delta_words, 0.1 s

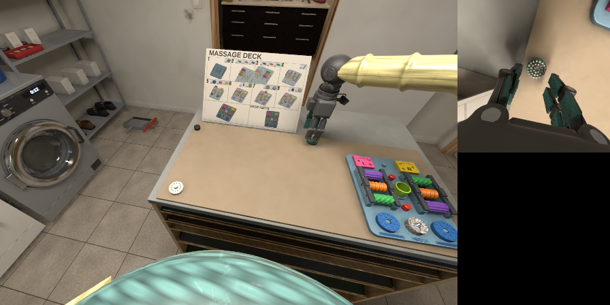R 322 473 566, 0 100 1, -18 1 -98, 52. Camera 541, 0 73 69, 100 0 0

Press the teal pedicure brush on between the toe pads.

R right 8 down 9 near 3 tipaway 0 open 6
